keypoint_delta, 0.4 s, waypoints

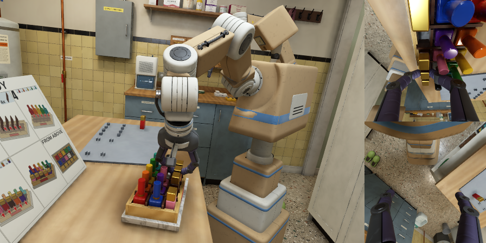R 191 83 1222, 0 100 0, -68 0 -73, 126, tips 0 -74 146, 0 74 147. L 18 284 549, 6 89 44, -99 1 11, 13, tips 0 14 146, 0 -15 146. Base. Camera 1223, 3 27 96, 99 -10 0

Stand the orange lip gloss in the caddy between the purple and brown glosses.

R500500500500500500500500500 L500478501492501500507501498t500504500i500496500 B500500500
